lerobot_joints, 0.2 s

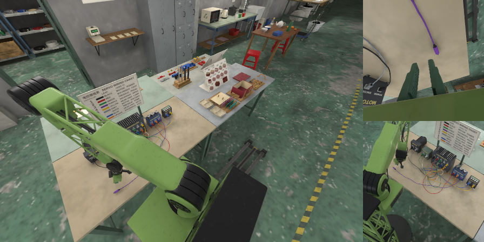R joints -12 70 144 -20 -50 -34, 533 168 81, 17 30 -94, -88 48 0, 24. Torso joints 924. Base. Camera -12 134 1062, 40 -52 -75, -79 -61 0
{"j1.pos": -12.4, "j2.pos": 70.2, "j3.pos": 144.3, "j4.pos": -19.6, "j5.pos": -49.8, "j6.pos": -34.3, "grip.pos": 23, "t1.pos": 923.7, "forward.pos": 0.0, "left.pos": 0.0, "turn_left.pos": 0.0}

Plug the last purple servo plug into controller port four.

{"j1.pos": -16.1, "j2.pos": 72.8, "j3.pos": 143.3, "j4.pos": -20.9, "j5.pos": -50.7, "j6.pos": -36.5, "grip.pos": 23, "t1.pos": 923.7, "forward.pos": -0.1, "left.pos": -0.1, "turn_left.pos": 0.0}
